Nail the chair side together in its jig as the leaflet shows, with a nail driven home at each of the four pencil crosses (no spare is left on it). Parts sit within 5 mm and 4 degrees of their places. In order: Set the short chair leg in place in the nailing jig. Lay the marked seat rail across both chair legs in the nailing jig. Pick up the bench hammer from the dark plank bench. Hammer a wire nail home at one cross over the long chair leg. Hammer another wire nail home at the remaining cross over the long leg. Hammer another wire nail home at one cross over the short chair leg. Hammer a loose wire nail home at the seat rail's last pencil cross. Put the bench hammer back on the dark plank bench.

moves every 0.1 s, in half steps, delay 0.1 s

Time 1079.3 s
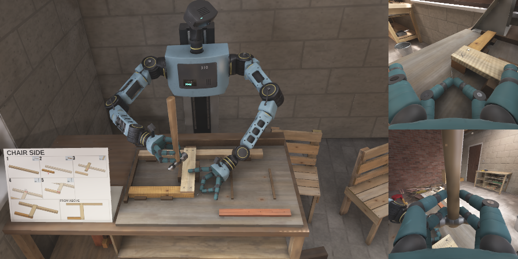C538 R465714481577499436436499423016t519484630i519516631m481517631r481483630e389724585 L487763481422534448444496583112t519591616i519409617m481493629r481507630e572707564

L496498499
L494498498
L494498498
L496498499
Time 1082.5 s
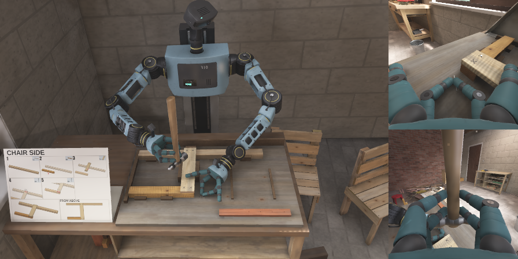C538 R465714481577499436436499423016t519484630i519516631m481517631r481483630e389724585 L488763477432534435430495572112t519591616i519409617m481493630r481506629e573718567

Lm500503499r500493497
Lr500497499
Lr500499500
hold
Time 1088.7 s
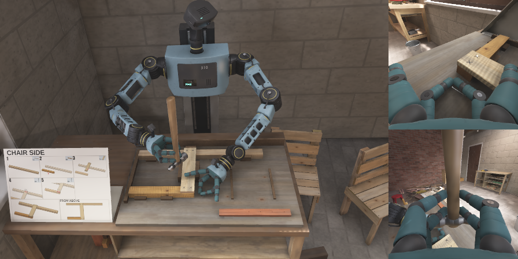C538 R465714481577499436436499423016t519484630i519516631m481517631r481483630e389724585 L485762477428534440435496576112t519591616i519409617m481494630r481507630e571711564

L496492505500518500500
L496494505500520500500
L495494506500520500500
L495496506500518500500
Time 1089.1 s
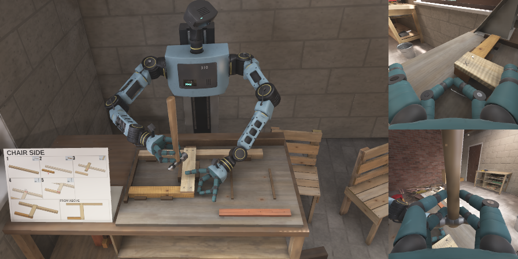C538 R465714481577499436436499423016t519484630i519516631m481517631r481483630e389724585 L485761478422534448443496582112t519591616i519409617m481494630r481507630e567706563

L495496506500518500500
L496496505500518500500
L496494505500516500500
L498496506500510500500
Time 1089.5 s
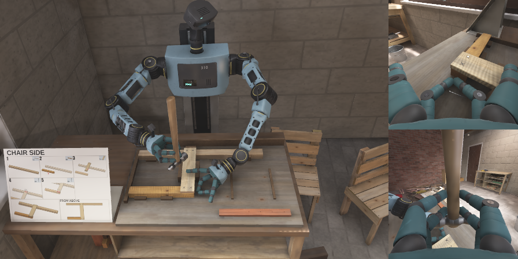C538 R465714481577499436436499423016t519484630i519516631m481517631r481483630e389724585 L484761478416534457453496588112t519591616i519409617m481494630r481507630e562704561

hold
hold
hold
L507498504500504500500
L516498503500506500500
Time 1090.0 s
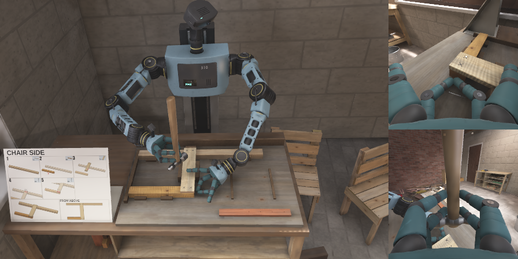C538 R465714481577499436436499423016t519484630i519516631m481517631r481483630e389724585 L483761479415534459455496589112t519591616i519409617m481494630r481507630e560704561

L523498504500508500500
L527498502500508500500
L527500502500510500500
L527500502500510500500
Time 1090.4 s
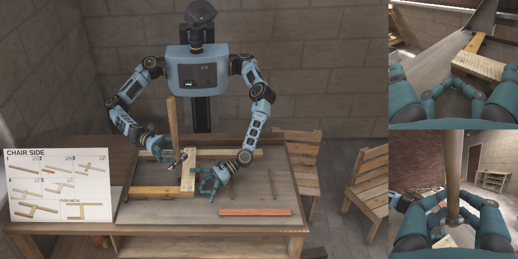C538 R465714481577499436436499423016t519484630i519516631m481517631r481483630e389724585 L487761478413534464460495592112t519591616i519409617m481494630r481507630e560704561

L524500502498508499500
L520500504500506500500
L515502505500504500500
L507502504
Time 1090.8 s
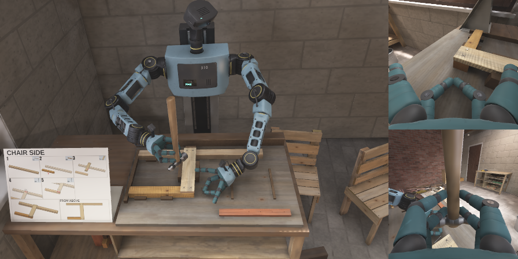C538 R465714481577499436436499423016t519484630i519516631m481517631r481483630e389724585 L491761478412534468464496593112t519591616i519409617m481494630r481507630e560705561

L502502504
L500504503
hold
L502502504
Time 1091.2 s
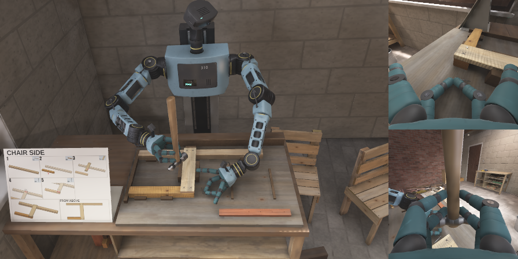C538 R465714481577499436436499423016t519484630i519516631m481517631r481483630e389724585 L491762478411534469465495594112t519591616i519409617m481494630r481507630e559706561

L499502504
hold
L496500505
L495498503
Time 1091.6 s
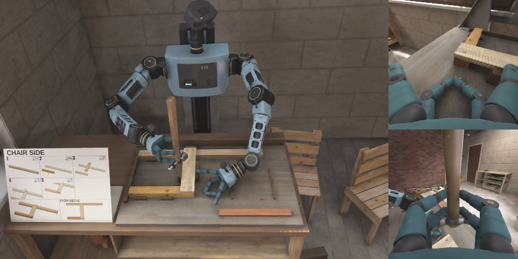C538 R465714481577499436436499423016t519484630i519516631m481517631r481483630e389724585 L491763478411534469465495594112t519591616i519409617m481494630r481507630e559707561

L495498503
L495498503
L495498503
L493498505
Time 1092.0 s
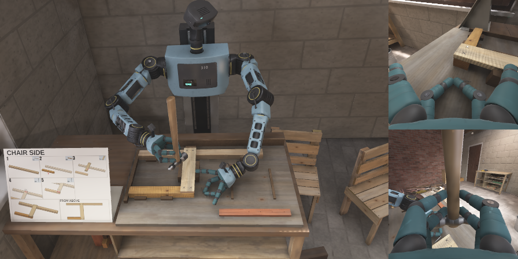C538 R465714481577499436436499423016t519484630i519516631m481517631r481483630e389724585 L490763478411534469465496594112t519591616i519409617m481494630r481507630e558707561

L492498503
hold
L495498503
L495498503
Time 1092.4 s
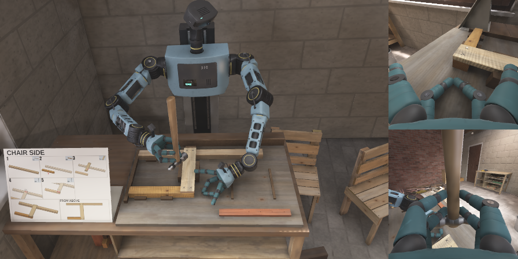C538 R465714481577499436436499423016t519484630i519516631m481517631r481483630e389724585 L489763478411534469465496594112t519591616i519409617m481494630r481507630e557707561

L495498503
L495498503
L496498505
L496498505
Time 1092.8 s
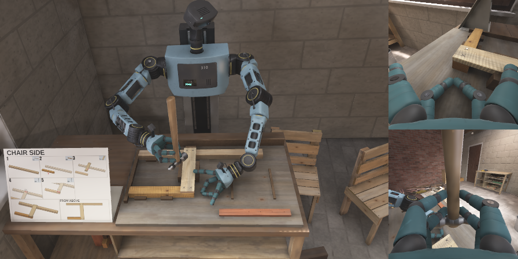C538 R465714481577499436436499423016t519484630i519516631m481517631r481483630e389724585 L488763478411534469465496594112t519591616i519409617m481494630r481507630e557708561

L500498506
L503496505
L505494507
L505490507
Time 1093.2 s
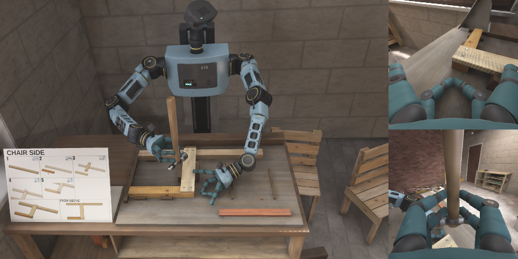C538 R465714481577499436436499423016t519484630i519516631m481517631r481483630e389724585 L488763478411534469465496594112t519591616i519409617m481493630r481507630e557707561

L506488508500498500500
L507488511500496500500
L507492516500492500500
L507494522500490500500
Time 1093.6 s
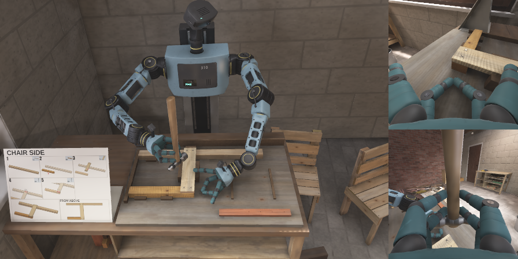C538 R465714481577499436436499423016t519484630i519516631m481517631r481483630e389724585 L488761479412534468464495593112t519591616i519409617m481494630r481507630e559705561

L509494526499488502500
L508494528500486500500
L509494526500488500500
L508494525500490500500
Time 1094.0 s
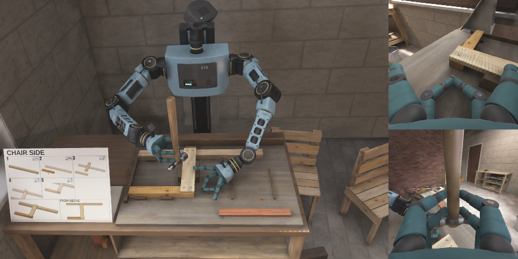C538 R465714481577499436436499423016t519484630i519516631m481517631r481483630e389724585 L490761483415534460456496590112t519591616i519409617m481494630r481507630e569701563

hold
L502498510500496500500
hold
hold
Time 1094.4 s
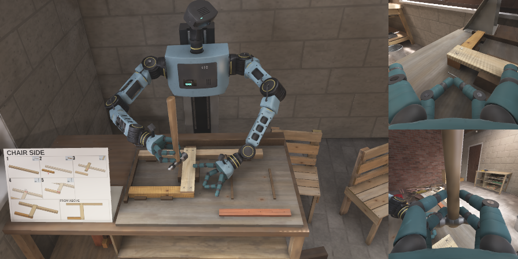C538 R465714481577499436436499423016t519484630i519516631m481517631r481483630e389724585 L491760485417534457453496588112t519591616i519409617m481494630r481507630e572701564

hold
L494498500500504500500
L488498495500508500500
L481498492498512499500
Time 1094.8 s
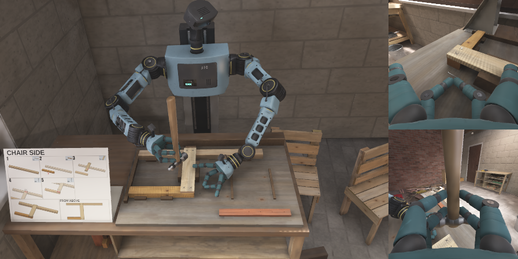C538 R465714481577499436436499423016t519484630i519516631m481517631r481483630e389724585 L490760485416534458454495589112t519591616i519409617m481494630r481507630e571701563

L478498489498514499500
L478500489497514500500
L478500489499514502500
L478500489500514500500
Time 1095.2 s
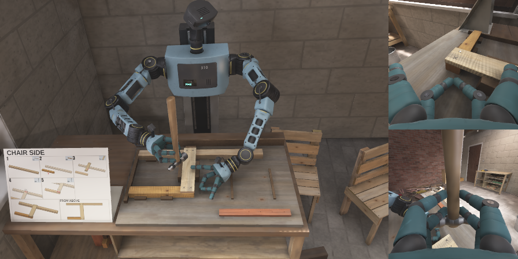C538 R465714481577499436436499423016t519484630i519516631m481517631r481483630e389724585 L486761482412534466462496593112t519591616i519409617m481494630r481507630e562703561

L479498490498514499500
L485500495498510499500
L492502501
L497502503
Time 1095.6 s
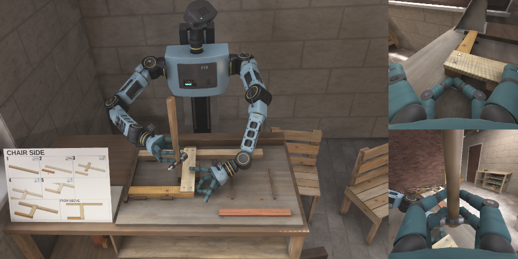C538 R465714481577499436436499423016t519484630i519516631m481517631r481483630e389724585 L483761481410534472468497595112t519591616i519409617m481494630r481507630e556705560

L500502503
L502502504
L502504504
L502504504
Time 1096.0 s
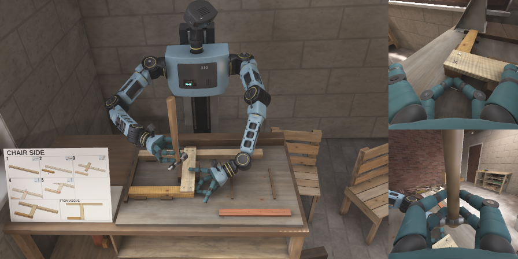C538 R465714481577499436436499423016t519484630i519516631m481517631r481483630e389724585 L482762480410534472469497595112t519591616i519409617m481494630r481507630e555707560

L502502504
L505500504
Rm501462474r501536479 L506500505498500499500m500503499
L510500506m500505498
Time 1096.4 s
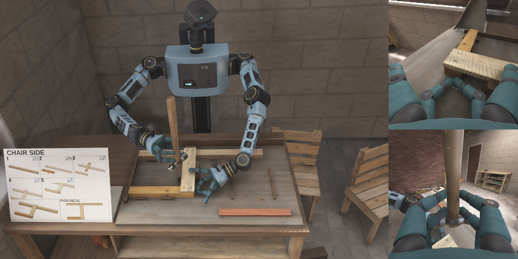C538 R465714481577499436436499423016t519484630i519516631m481517631r481483630e389724585 L483762480410534471469497595112t519591616i519409617m481494630r481507630e555707560

L513500506m500507498
L513500506500498500500m500508497
L513500506m500508497
L512498505m500504498
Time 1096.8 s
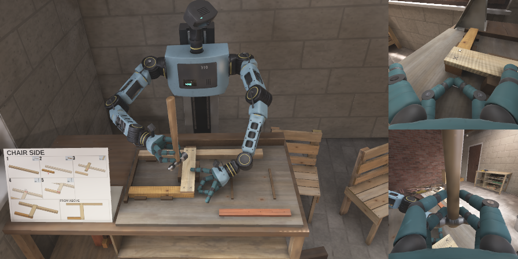C538 R465714481577499436436499423016t519484630i519516631m481517630r481483630e389724585 L485763481411535471468497595112t519591616i519409617m481496629r481508630e556706561

L512498508500498497500m500501499
L512498508m500500499
L512498508m500500499
L512498505m500501500
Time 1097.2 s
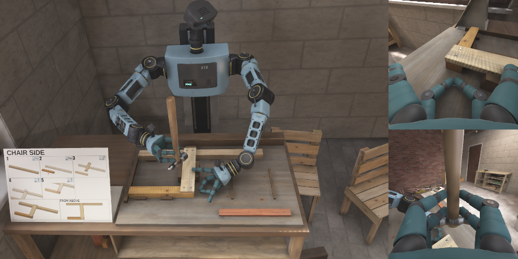C538 R465714481577499436436499423016t519484630i519516631m481517630r481483630e389724585 L486763481412535470467498594112t519591616i519409617m481495629r481508630e559705561

L512498505
L510500506500498500500m500503499
L512500508m500504499
L512500508m500505498
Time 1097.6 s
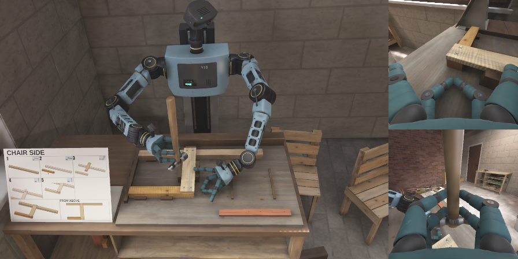C538 R465714481577499436436499423016t519484630i519516631m481517630r481483630e389724585 L488763482412536469466498594112t519591616i519409617m481494630r481508630e561704561

L512500508498498499500m500506498
L512500505m500505498
L510500506m500502499
L512500505500498500500m500501499
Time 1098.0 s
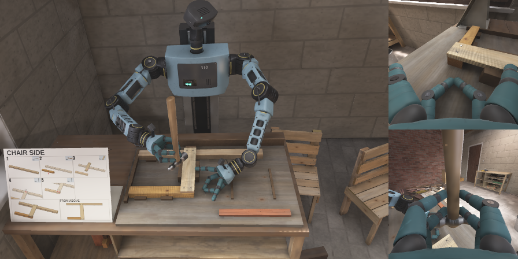C538 R465714481577499436436499423016t519484630i519516631m481517630r481483630e389724585 L490762482412536468465499594112t519591616i519409617m481495629r481508630e563703561

L512500505
L512502505500498500500
L510502506498498499500m500502499
Lm500503498
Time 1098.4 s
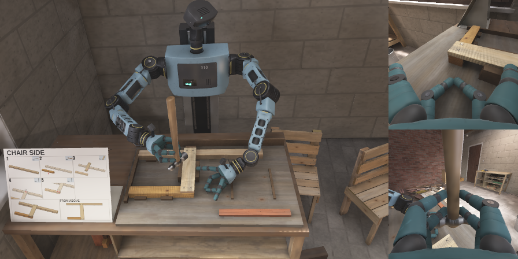C538 R465714481577499436436499423016t519484630i519516631m481517630r481483630e389724585 L492762483413536467464499593112t519591616i519409617m481495629r481508630e565703562

hold
hold
Lm500502499
Lm500501500
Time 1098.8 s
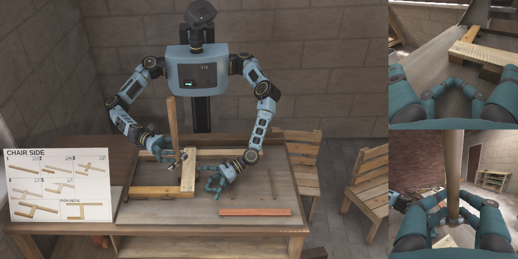C538 R465714481577499436436499423016t519484630i519516631m481517630r481483630e389724585 L492762483413536466464500593112t519591616i519409617m481495629r481508630e566702562

hold
hold
L503500503m500501500
L503498503
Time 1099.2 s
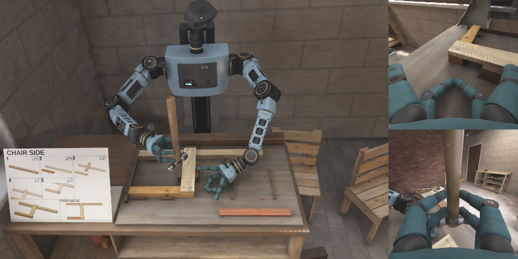C538 R465714481577499436436499423016t519484630i519516631m481517630r481483630e389724585 L493762483413536466464500593112t519591616i519409617m481494629r481508630e566702562

L500496503
L500494503
L497492503500498500500
L495490503
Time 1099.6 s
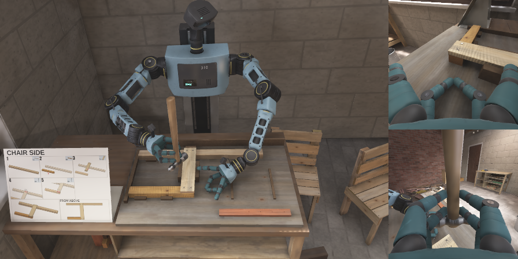C538 R465714481577499436436499423016t519484630i519516631m481517630r481483630e389724585 L493762483413536466464499593112t519591616i519409617m481494629r481508630e566701562

L489488501500496500500
L484490500500494500500
L484490497500492500500
L486492498499494502500
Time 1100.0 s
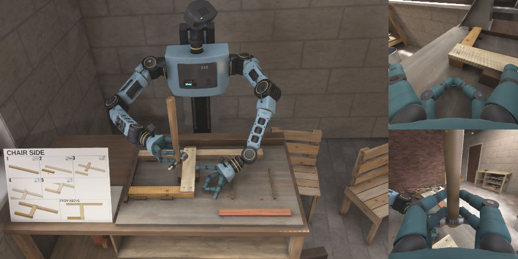C538 R465714481577499436436499423016t519484630i519516631m481517630r481483630e389724585 L490761482414536463460499592112t519591616i519409617m481494629r481508630e566700562

L492492501499496502500
hold
hold
L500498503
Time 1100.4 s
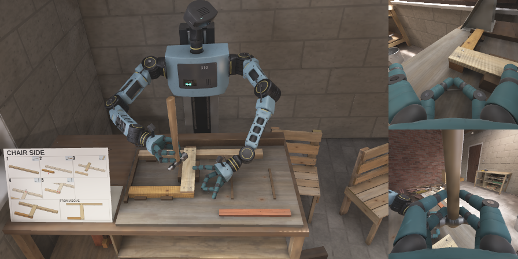C538 R465714481577499436436499423016t519484630i519516631m481517630r481483630e389724585 L489760482415536462459499591112t519591616i519409617m481494629r481508630e566700562

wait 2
L502500501503496500500
L504502501504490498500
L504504501506488500500
L503506503503490500500
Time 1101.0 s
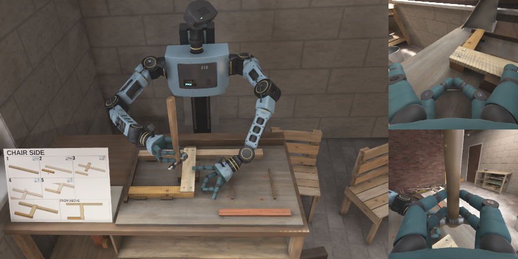C538 R465714481577499436436499423016t519484630i519516631m481517630r481483630e389724585 L489760481416536460457498590112t519591616i519409617m481494629r481508630e566700562

L502506501503494500500
L502506501
L500504503
L502504504
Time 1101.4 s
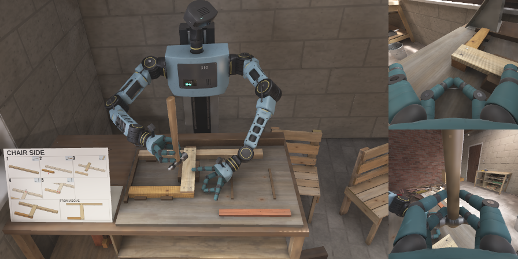C538 R465714481577499436436499423016t519484630i519516631m481517630r481483630e389724585 L489762481418538457453496588112t519591616i519409617m481494629r481508630e567701562

L503502505500498500500
L505502507500496500500
L508500509500494500500
L511500509500494500500
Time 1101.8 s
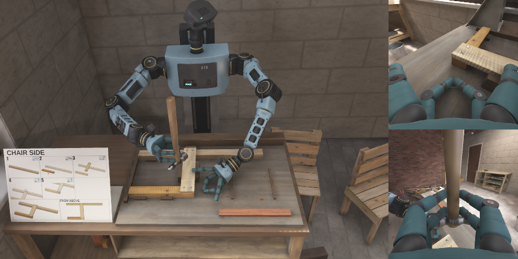C538 R465714481577499436436499423016t519484630i519516631m481517630r481483630e389724585 L490763481418538456451496587112t519591616i519409617m481494629r481508630e568701563

L512498510499492502500
L512498510500492500500
L511498512500492500500
L512498510498492499500
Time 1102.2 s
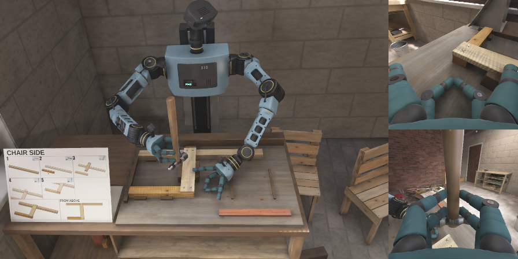C538 R465714481577499436436499423016t519484630i519516631m481517630r481483630e389724585 L492763482420537453448496585112t519591616i519409617m481494629r481508630e571701564

L512500510500492500500
L512500510500492500500
L512500510500492500500
L511500512499492502500
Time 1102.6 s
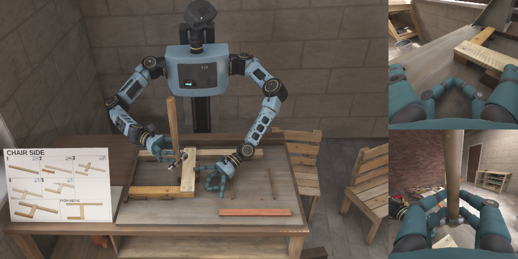C538 R465714481577499436436499423016t519484630i519516631m481517630r481483630e389724585 L494763484423538448443497582112t519591616i519409617m481494629r481508630e577703566

L511500512499492502500m500503499
Ri501463477m501463475r501536478 L511500512500492500500m500504499
L511500512500492500500m500505498
L511500512500492500500m500504499
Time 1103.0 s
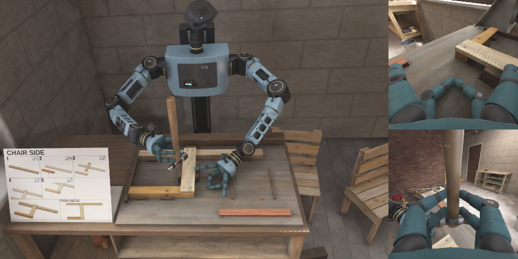C538 R465714481577499436436499423016t519484630i519516631m481517630r481483630e389724585 L496762485426537445439497579112t519591616i519409617m481495629r481508630e580706568

L509500511500492500500m500501499
L511500512500492500500
L511502512498492499500r500495499
L511500512498494499500m500501500r500494498
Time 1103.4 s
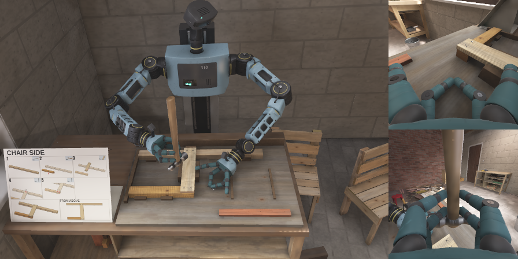C538 R465714481577499436436499423016t519484630i519516631m481517630r481483630e389724585 L497762486429538441435497576112t519591616i519409617m481494629r481508630e584710571

L509498508r500492497
L506496505500498500500r500490496
L500492503m500502499r500494497
L496488502r500498499
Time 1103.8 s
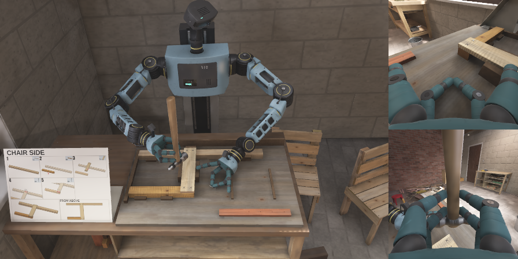C538 R465714481577499436436499423016t519484630i519516631m481517630r481483630e389724585 L499762488431538439433497574112t519591616i519409617m481493630r481506630e587714573

L491486498r500499499
L488484492
L485484490r500499499
L485486490
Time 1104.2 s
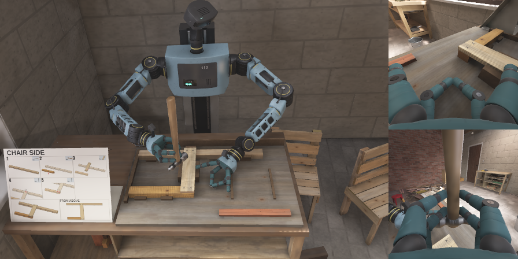C538 R465714481577499436436499423016t519484630i519516631m481517630r481483630e389724585 L498760486431538439433497574112t519591616i519409617m481492630r481506630e586712572

hold
L494494500
hold
hold
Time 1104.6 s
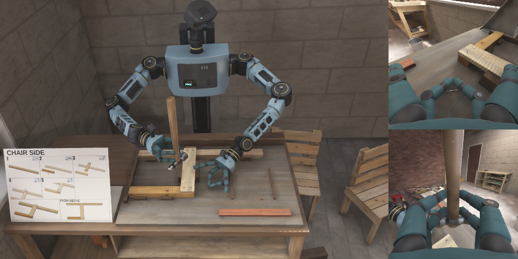C538 R465714481577499436436499423016t519484630i519516631m481517630r481483630e389724585 L496759485431538439433497574112t519591616i519409617m481493630r481506629e584711571

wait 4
L500500503
hold
hold
hold
L497502503503496500500
L497504503504490498500e498538509
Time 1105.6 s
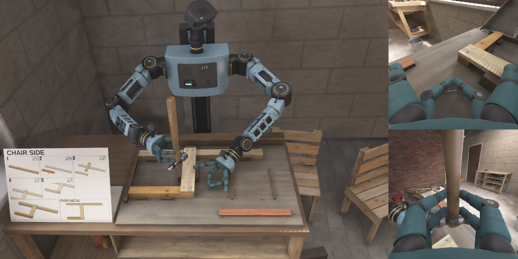C538 R465714481577499436436499423016t519484630i519516631m481517630r481483630e389724585 L496759485431538439433497574112t519591616i519409617m481493630r481506629e584711571

L497508503507488495500
L500508503507486492500
L500508503505488494500
L502506501503490497500
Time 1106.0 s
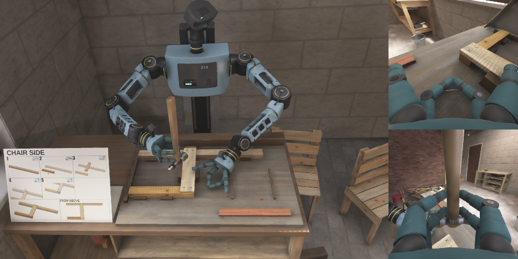C538 R465714481577499436436499423016t519484630i519516631m481517630r481483630e389724585 L495761485436542436428496569112t519591616i519409617m481493630r481506629e584718572

L503506503501494498500
L500506503
hold
L500504503
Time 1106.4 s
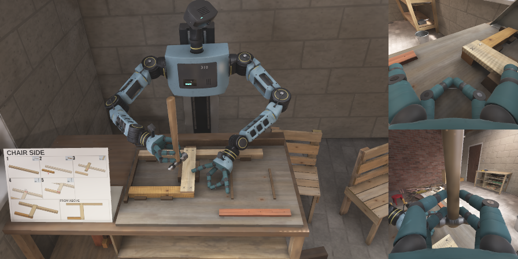C538 R465714481577499436436499423016t519484630i519516631m481517630r481483630e389724585 L496762484439544434425496566112t519591616i519409617m481493630r481506629e583720573

L503502505
L503502508500498500500
L507500511498496499500
L507500514498494499500
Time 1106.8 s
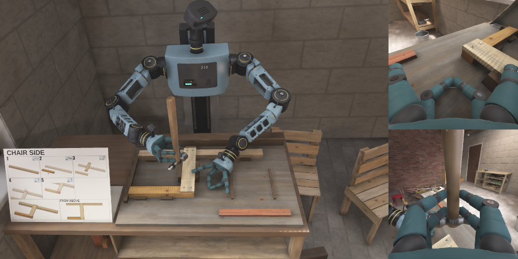C538 R465714481577499436436499423016t519484630i519516631m481517630r481483630e389724585 L496763485439544434425496566112t519591616i519409617m481493630r481506629e584721573

L510500513500494500500m500505498
L508500512500494500500m500507497
L508500512500494500500m500509496
L507500514500494500500m500505498
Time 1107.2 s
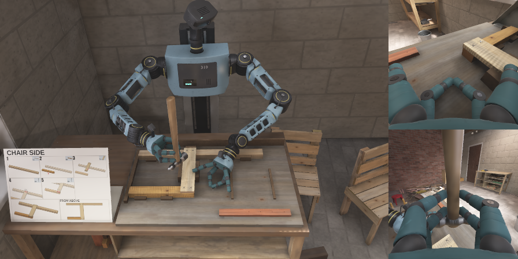C538 R465714481577499436436499423016t519484630i519516631m481517630r481483630e389724585 L497763486442544431423497563112t519591616i519409617m481494630r481507630e585724575

L508500515500494500500m500502499
L510500513500494500500m500501500
L510500513498494499500
L508500512498494499500
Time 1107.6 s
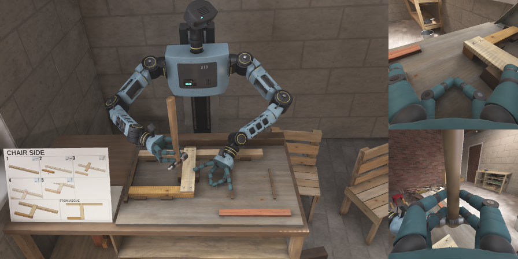C538 R465714481577499436436499423016t519484630i519516631m481517630r481483630e389724585 L499763488445544429420497561112t519591616i519409617m481495629r481508630e586726578

L508500512500494500500m500502499
L508500512500494500500
L507502514500494500500
L507502514500492500500m500502499
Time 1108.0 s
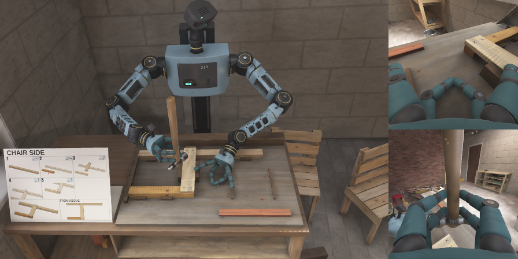C538 R465714481577499436436499423016t519484630i519516631m481517630r481483630e389724585 L500763490448544427418498557112t519591616i519409617m481494630r481507630e588729580

L507502514m500503498
L510502513498494499500r500496499
L510502513498494499500m500502499r500494498
L508502515500494500500
